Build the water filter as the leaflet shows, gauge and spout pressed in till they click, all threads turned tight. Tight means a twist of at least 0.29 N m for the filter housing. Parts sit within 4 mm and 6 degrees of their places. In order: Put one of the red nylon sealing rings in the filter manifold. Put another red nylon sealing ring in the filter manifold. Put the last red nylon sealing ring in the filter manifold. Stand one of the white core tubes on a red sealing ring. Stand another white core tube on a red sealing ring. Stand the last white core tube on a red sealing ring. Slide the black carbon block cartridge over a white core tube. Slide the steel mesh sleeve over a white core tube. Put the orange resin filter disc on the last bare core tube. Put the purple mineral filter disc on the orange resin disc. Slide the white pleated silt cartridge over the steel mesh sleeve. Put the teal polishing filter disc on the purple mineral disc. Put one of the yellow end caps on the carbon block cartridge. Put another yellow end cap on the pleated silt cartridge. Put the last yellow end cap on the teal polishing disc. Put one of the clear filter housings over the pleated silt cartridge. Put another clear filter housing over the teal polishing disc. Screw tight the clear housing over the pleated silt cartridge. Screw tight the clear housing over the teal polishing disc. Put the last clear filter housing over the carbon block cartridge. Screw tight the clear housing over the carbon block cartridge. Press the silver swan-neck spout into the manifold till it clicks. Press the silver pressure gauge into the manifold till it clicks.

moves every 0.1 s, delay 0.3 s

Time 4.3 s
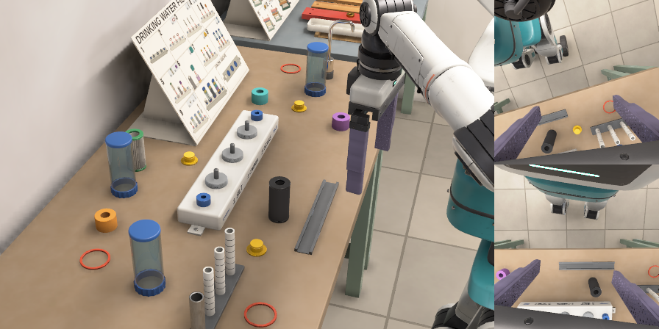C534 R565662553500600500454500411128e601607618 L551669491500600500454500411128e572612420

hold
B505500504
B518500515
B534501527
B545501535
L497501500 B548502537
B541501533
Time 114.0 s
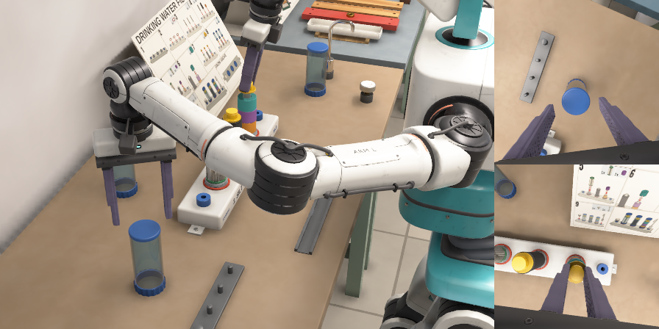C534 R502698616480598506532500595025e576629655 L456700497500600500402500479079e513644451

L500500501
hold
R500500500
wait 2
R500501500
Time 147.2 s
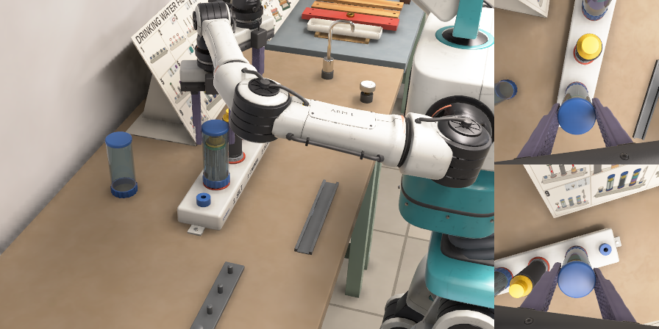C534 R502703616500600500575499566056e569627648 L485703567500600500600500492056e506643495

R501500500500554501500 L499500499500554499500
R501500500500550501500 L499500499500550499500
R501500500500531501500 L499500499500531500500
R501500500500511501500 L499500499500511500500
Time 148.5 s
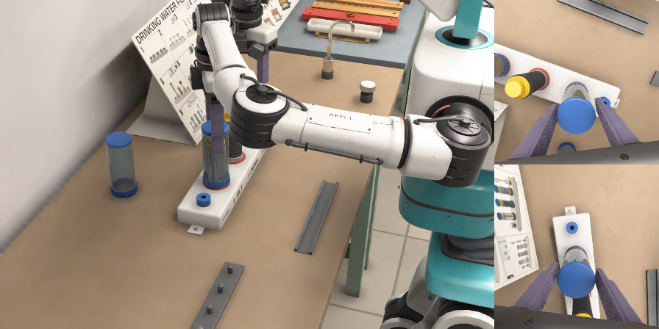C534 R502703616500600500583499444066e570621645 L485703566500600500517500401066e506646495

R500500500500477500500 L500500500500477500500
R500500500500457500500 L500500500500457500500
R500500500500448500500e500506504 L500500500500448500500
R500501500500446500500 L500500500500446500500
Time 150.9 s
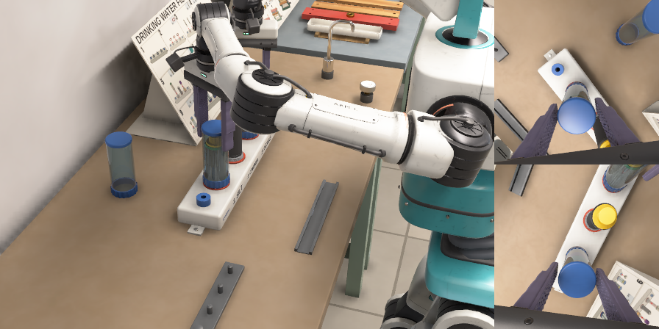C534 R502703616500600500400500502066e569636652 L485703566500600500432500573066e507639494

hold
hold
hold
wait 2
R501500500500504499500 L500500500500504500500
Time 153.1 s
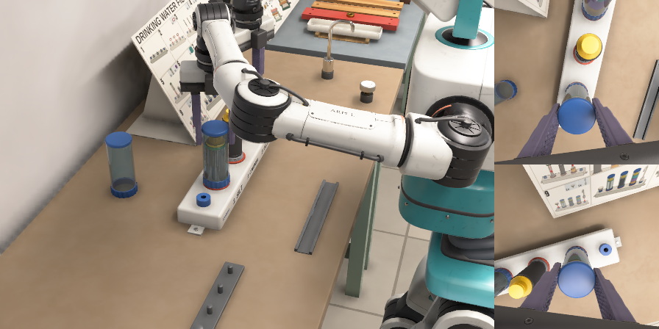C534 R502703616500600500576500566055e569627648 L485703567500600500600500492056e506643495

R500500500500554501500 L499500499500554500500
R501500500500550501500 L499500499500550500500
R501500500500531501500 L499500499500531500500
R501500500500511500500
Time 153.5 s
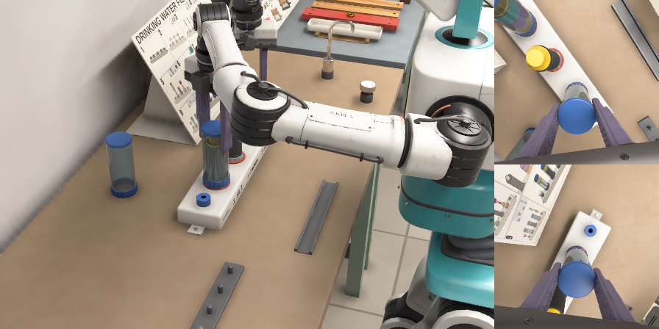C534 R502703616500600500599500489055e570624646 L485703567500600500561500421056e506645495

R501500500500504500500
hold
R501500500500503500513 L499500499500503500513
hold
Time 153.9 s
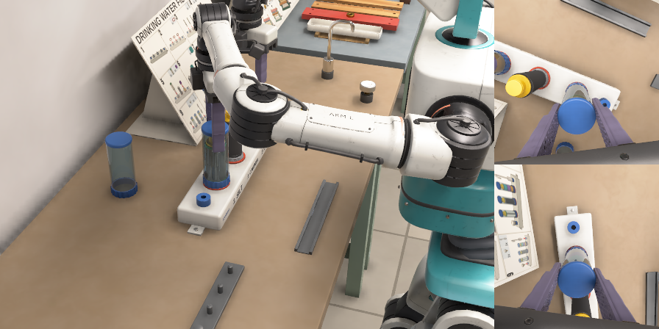C534 R502703616500600500585500447055e570622645 L485703567500600500520500402056e506645495

hold
hold
hold
hold
R500497500 L500498500
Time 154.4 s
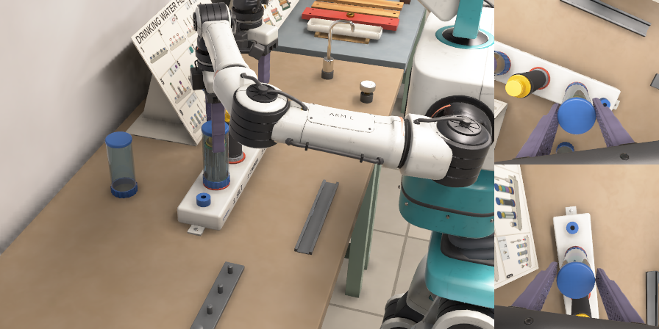C534 R503703616500600500584500445068e570622645 L485703566500600500519500402068e506645495

R500483500 L500485500
R500468501 L499470500
R504458506 L495460501
R509457513500498500496 L489458502500497500500
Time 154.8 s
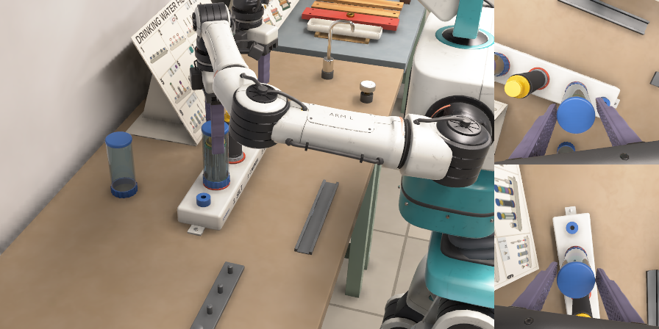C534 R502703616500600500583500444068e570621645 L485703566500600500518500402069e506645494

R516471527500487500500e522490513 L486472503501483503500
R522487538500475500492 L483489503503468506503
R526496543500472500500 L479499503505461507500
R527498545501474500496 L475502503506460507500
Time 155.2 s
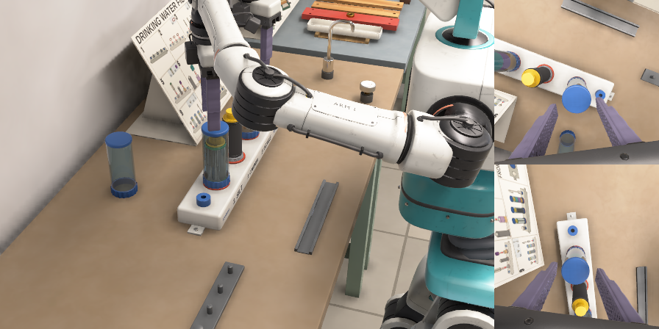C534 R504686619500600500584500445068e575616646 L483687566500600500520500402069e508638498

R528499546501475499500 L473503503507460507500
R528499546500475499497 L472503504508460507500
R528499546500475500500 L472504504510461506500
R529499546501475500496 L472504504511461505503
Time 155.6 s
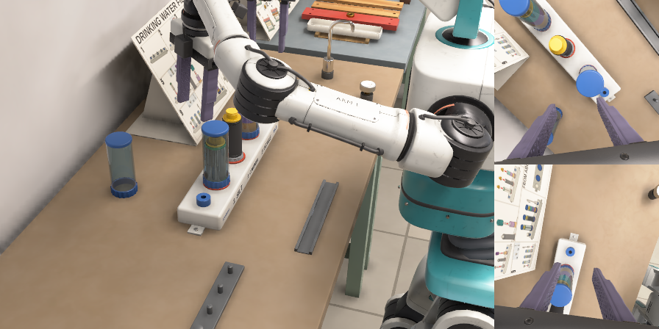C534 R515683637499600500598501481057e588618657 L474685568489599504567510426072e508636497

R529499546501475499500e529511513 L472503504512461505500
R528499546501474499497 L472503504513462505500
R527499546500474500500 L472503504515463505500
R528499545500475500496 L472503504516463505500
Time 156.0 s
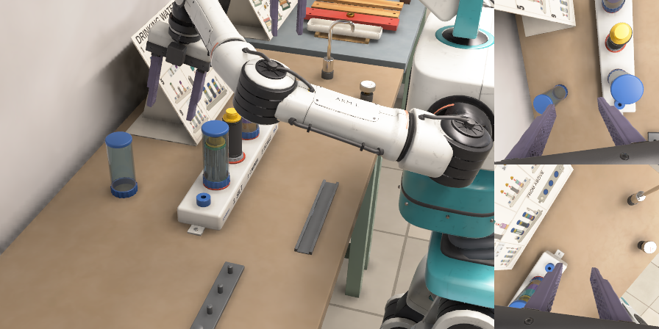C534 R528682657499600500598501519050e603624667 L461686569477597508595524480075e508637498

R528498546501475499500 L472503503517463504500
R528498546501475499496 L473503504518463503503
R528499546501475500500e517506503 L475503503519464503500
R527500545501474500497e514505502 L479503503520466503504
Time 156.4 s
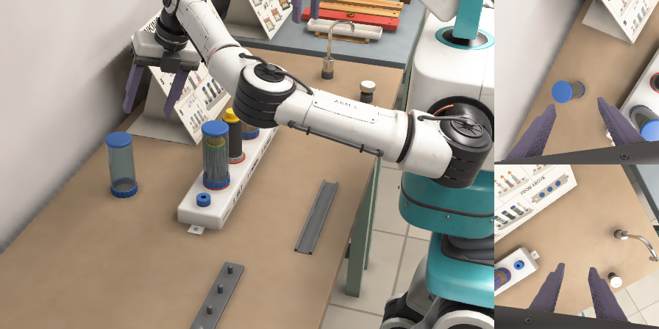C534 R540682678499600499584501555043e614630671 L449688571465593512587528540075e508639498

R525504541501475500500 L480508502518471502500
R522511536501478499500 L481515503514478501500
R514521524501486499500 L486522503508488501500
R507526512 L492524501
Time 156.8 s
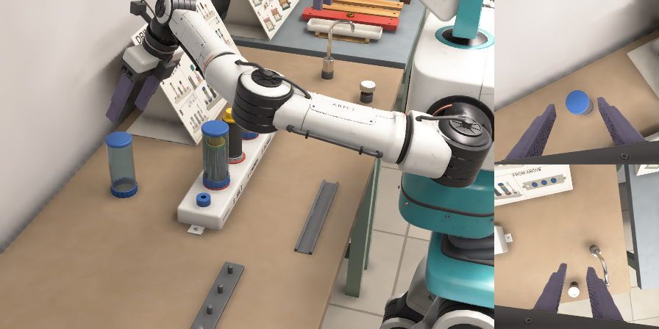C534 R553681698499600500557501582036e621634673 L438689573454587515551512585078e507642498

R502517504 L497516499
L499505499500500500500
L500500500
hold
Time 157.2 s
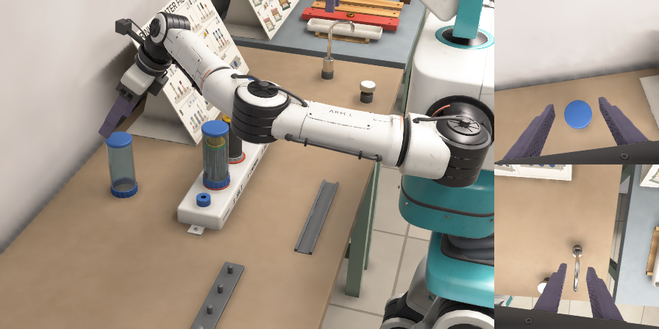C534 R560689709500600500538500593036e624639674 L432698574450585517532500595079e506647499

hold
hold
L501511500
L501522501
L500527500
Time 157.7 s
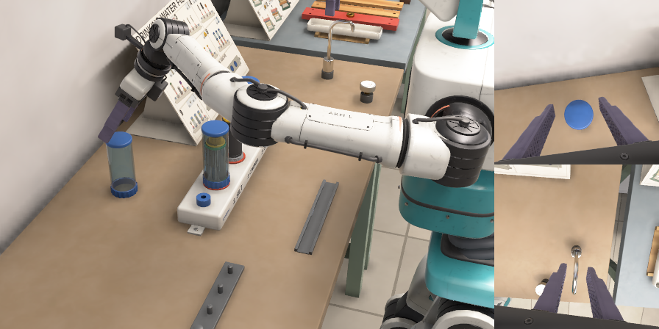C534 R560690709500600500538500593036e624639674 L432699573450585517532500595079e506648499

L500525501e499508501
L500519500
L500510500
hold
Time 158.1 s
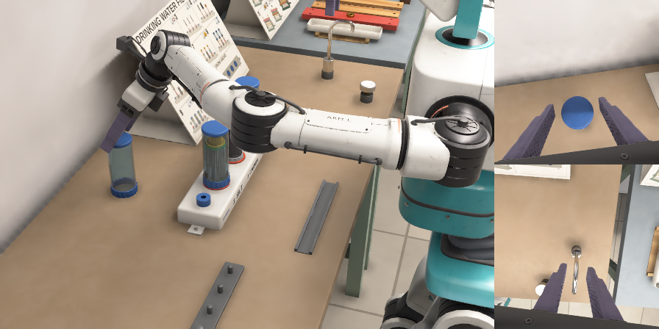C534 R560690709500600500538500593036e624639674 L432707574450585517532500595079e506651498

L500501500
L500500501500500500460
L500501501500500500460
L500500500500500500460
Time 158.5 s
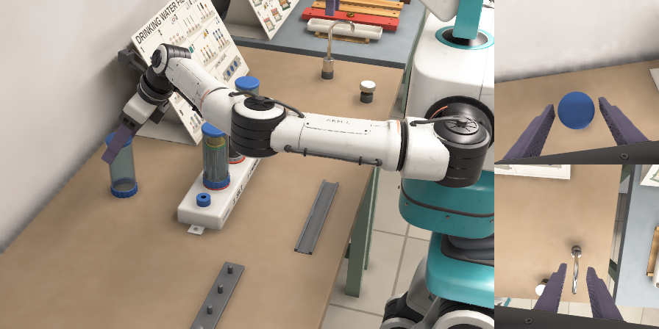C534 R560690709500600500538500593036e624639674 L432712574450585517532500595079e506653498

hold
L500500500500500500460
L500500500500500500460
L500498500500500500490
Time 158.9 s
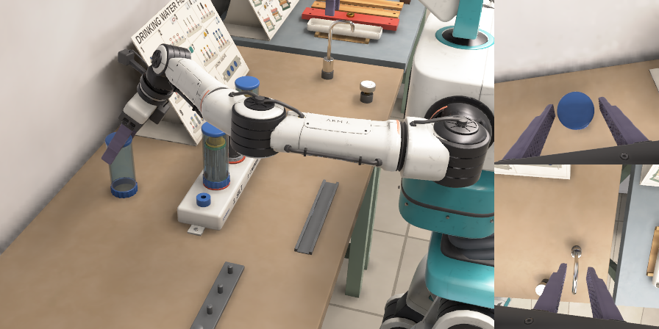C534 R560690709500600500538500593036e624639674 L432713574450585517532500595073e506653499

L501485500500500500490
L504470501500500500490
L514462504500503500500
L525463508500507500500
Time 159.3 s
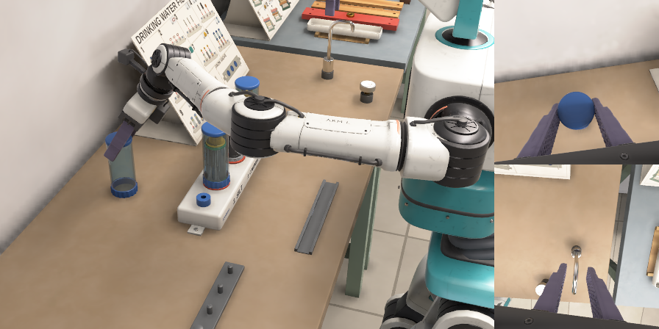C534 R560690709500600500538500593036e624639674 L432712574450585517532500595056e506653499

L533467511500509500500
L539471513500510500500
L543473514500510499500
L543473514499511499500
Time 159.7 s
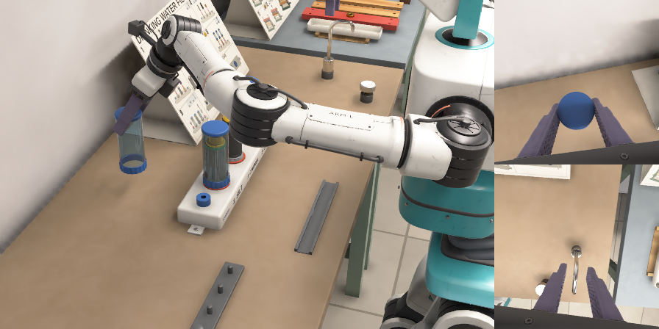C534 R560690709500600500538500593036e624639674 L440696576451585521538500592056e506646496

L543473514499511500500
L543473514500511500500
L543473514500511499500
L543472514500511499500
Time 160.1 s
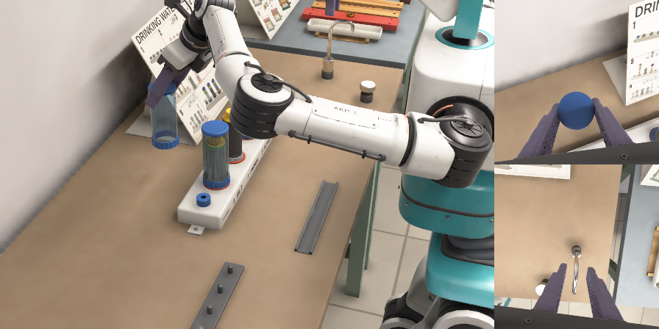C534 R560690709500600500538500593036e624639674 L458684582454585528553501585056e506639492

L543473514500511499500
L542477514500511499500
L536492512500509500500
L528510509500507500500
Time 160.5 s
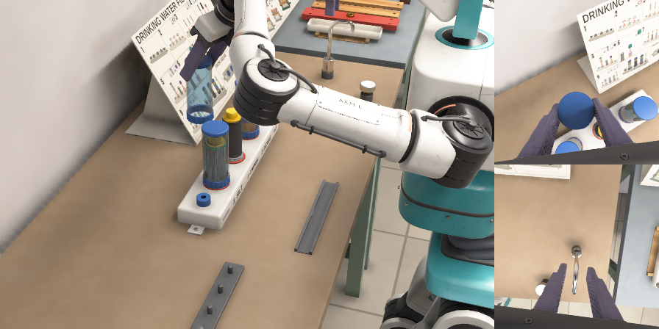C534 R560690709500600500538500593036e624639674 L477672588460585535566500575056e508633491

L515521505
L504522502
L500514500
hold
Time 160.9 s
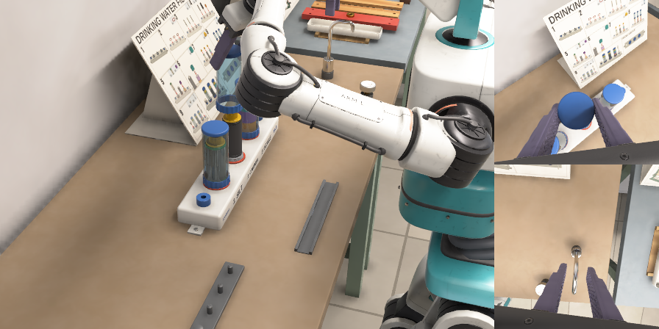C534 R560690709500600500538500593036e624639674 L492671593464585539575500566056e509631493

hold
hold
hold
L499501501
L499505501
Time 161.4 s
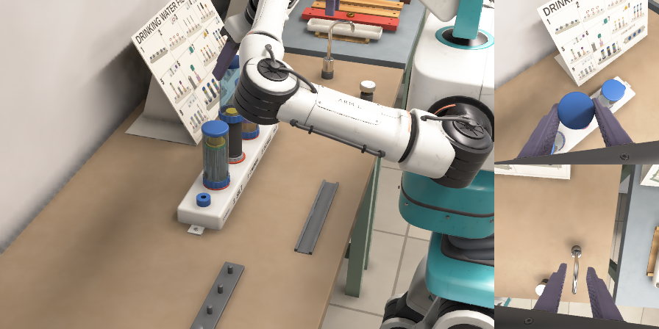C534 R560690709500600500538500593036e624639674 L492676593465585540575500566056e508633493

L500510500
L500512499
L500511499
L500506500
hold
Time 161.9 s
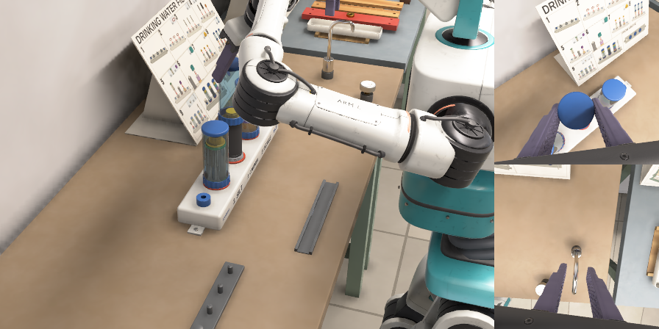C534 R560690709500600500538500593036e624639674 L492678593465585540575500566056e508635493

hold
L500515500
L500530500e497511498
L500537500
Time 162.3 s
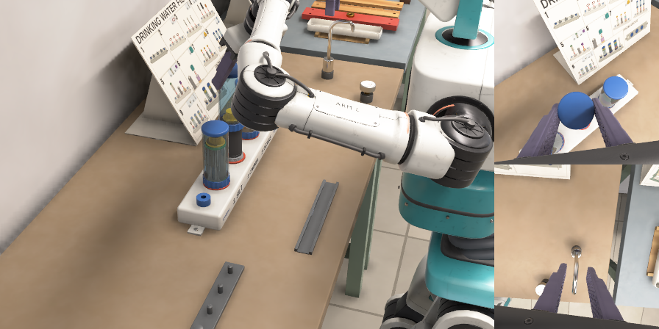C534 R560690709500600500538500593036e624639674 L492681593465585540575500567056e507636493

L501536500
L501528500
L500516499
L500507499
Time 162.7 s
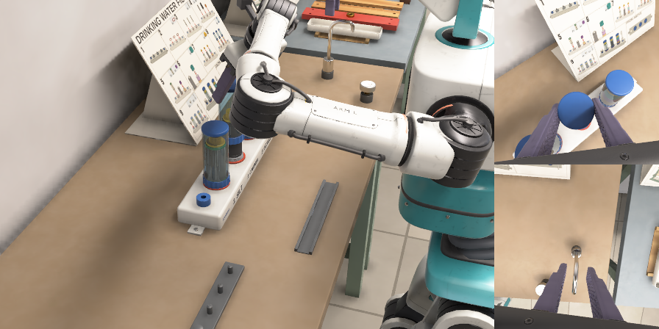C534 R560690709500600500538500593036e624639674 L492692593465585539575500567056e506640492

hold
L499502500
hold
L499502500499500500510
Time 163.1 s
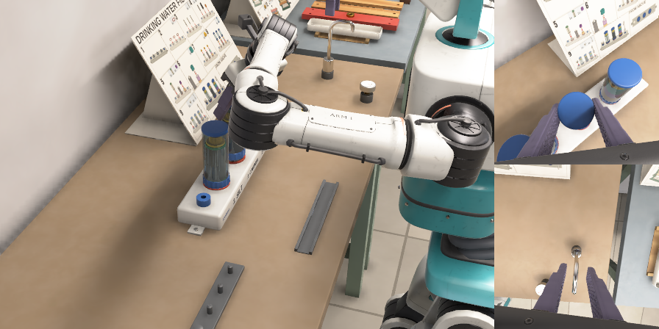C534 R560690709500600500538500593036e624639674 L492700593465585540575500566056e505645492

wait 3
L500501500499498499500
L500501498495490495500
L499501497491481490500
L500501498489475486500
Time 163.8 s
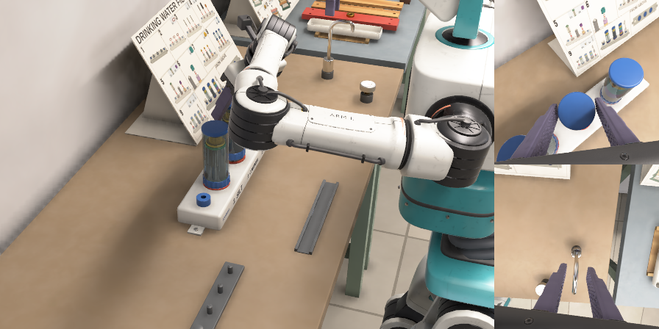C534 R560690709500600500538500593036e624639674 L492700593465585540575500566066e505645492

L501501498489472484500
L503501498491471482500
L504501498493472482500
L503501499495474483500
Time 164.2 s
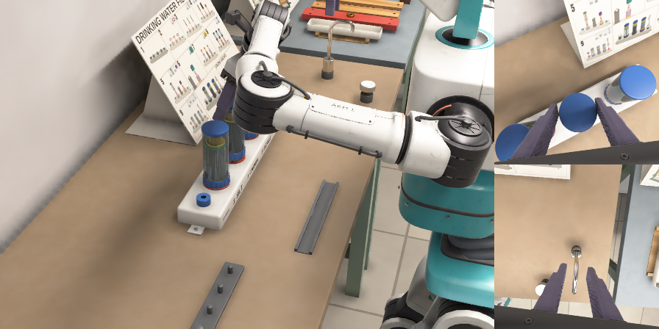C534 R560690709500600500538500593036e624639674 L492701592470593521556499583066e508643503

L502500501498474485500
L501500501500464491500
L500500500500453498500
L500500499500447501500
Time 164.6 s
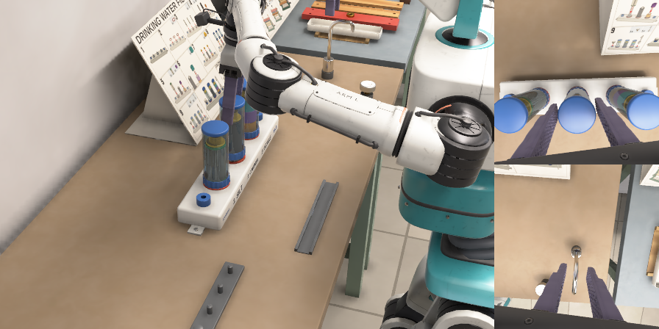C534 R560690709500600500538500593036e624639674 L493702591492600501516500599066e513643517

L499500500500446501500
L499500500500446500500
L500500500500450500500
L500500500500469500500
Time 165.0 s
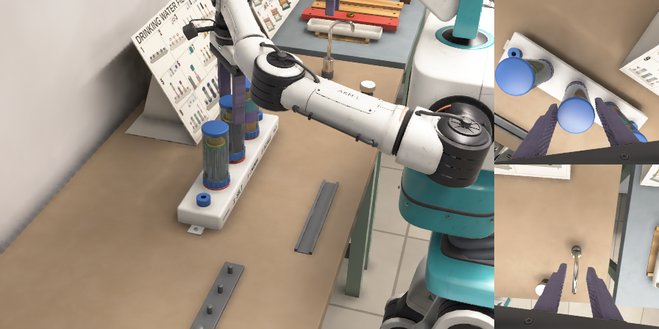C534 R560690709500600500538500593036e624639674 L494702592500600500452500588066e514644520

L500500500500489500500
hold
hold
L500500500500500500480
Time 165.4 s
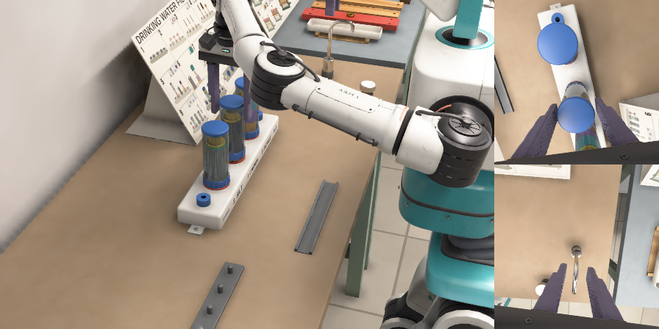C534 R560690709500600500538500593036e624639674 L493702592500600500408500538066e514643520

hold
hold
hold
hold
hold
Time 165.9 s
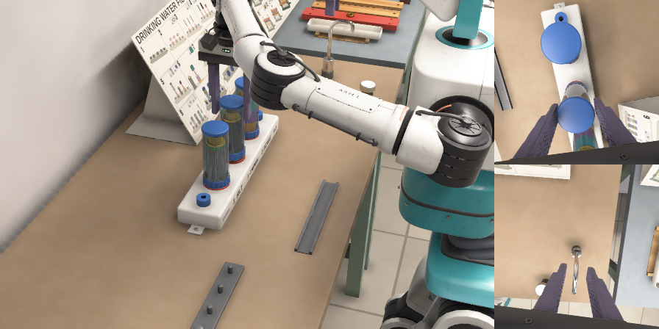C534 R560690709500600500538500593036e624639674 L494702591500600500407500536056e514643520

L499500500500504500500
L499500500500524500500
L499500500500546500500
L499500500500555500500
L499500500500557500500
